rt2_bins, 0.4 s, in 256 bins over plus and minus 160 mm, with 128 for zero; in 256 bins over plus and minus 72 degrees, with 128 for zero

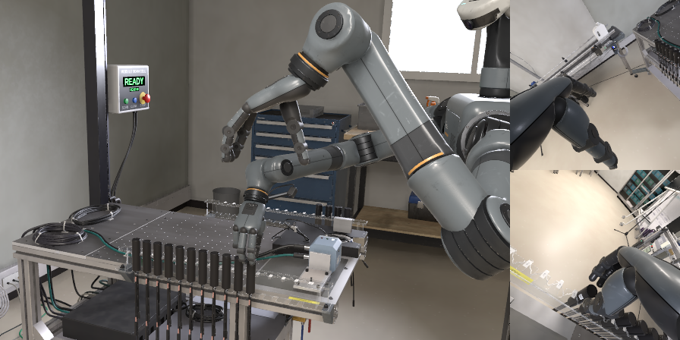R 572 -11 73, 0 0 -100, 13 99 0, 31, tips 16 23 124, 26 70 125, 6 69 125, -13 40 66. L 462 393 414, 0 0 -100, -100 0 0, 96, tips 17 13 122, 29 -106 123, 6 -107 125, -18 -107 121. Base. Camera 299 1212 570, 21 -95 -21, -97 -22 3

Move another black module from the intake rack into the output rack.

0 128 128 115 128 128 128 240 129 133 126 127 123 127 128 125 127 128 128 128 128 128 128 128 128 128 0 128 128 128 128 128 128 128 128 128 128 128 128 128 128 128
